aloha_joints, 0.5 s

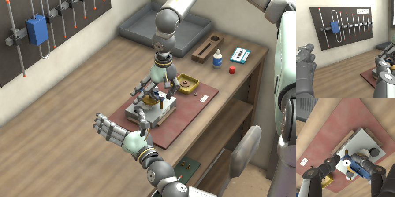R joints 108 36 -115 112 -71 7 142, 486 -177 114, 0 0 -100, 92 38 1, 24, tips 0 -21 145, 23 102 129, 0 21 147, -23 102 129. L joints 0 9 5 114 -50 0 101, 577 72 225, 66 -74 14, -70 -67 -24, 126, tips 0 76 145, 23 -74 147, 0 -74 147, -23 -74 147. Torso joints 679. Base. Camera 277 1133 1249, 15 -74 -65, -98 -19 -1
[0.000, 0.155, 0.087, 1.993, -0.865, -0.007, 1.756, 1.00, 0.000, 0.076, 0.145, 0.023, -0.074, 0.147, 0.000, -0.074, 0.147, -0.023, -0.074, 0.147, 1.880, 0.634, -2.013, 1.959, -1.237, 0.129, 2.472, 0.19, 0.000, -0.021, 0.145, 0.023, 0.102, 0.129, 0.000, 0.021, 0.147, -0.023, 0.102, 0.129, 0.679, 0.000, 0.000, 0.000]

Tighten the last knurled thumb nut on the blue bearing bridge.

[-0.002, 0.155, 0.087, 1.990, -0.864, -0.005, 1.752, 1.00, 0.000, 0.076, 0.145, 0.023, -0.074, 0.147, 0.000, -0.074, 0.147, -0.023, -0.074, 0.147, 1.996, 0.668, -2.001, 2.079, -1.260, 0.095, 2.379, 0.32, 0.000, -0.031, 0.145, 0.023, 0.102, 0.129, 0.000, 0.030, 0.147, -0.023, 0.102, 0.129, 0.680, 0.000, 0.000, 0.000]
